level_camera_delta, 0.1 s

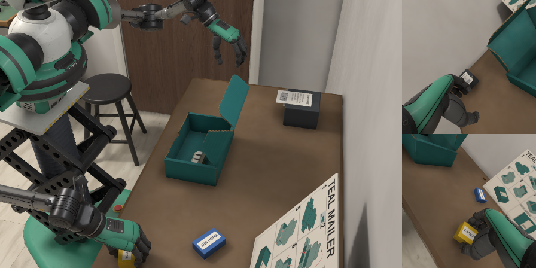R -192 843 601, -1 100 0, 99 1 14, 35, tips 16 21 124, 21 71 125, 4 71 125, -13 70 121, -27 67 109. L 78 675 1214, 12 99 -7, -86 14 49, 50, tips 15 -14 125, 21 -80 125, 4 -80 125, -13 -80 122, -27 -82 109. Base. Camera 861, -1 63 78, 100 2 0

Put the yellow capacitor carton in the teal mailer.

R500485500500500500485t500517496i500491498m500495499r500498499l500500500 L500500500500500500501t500500499i500500500m500500500r500500500l499500500 B500500500
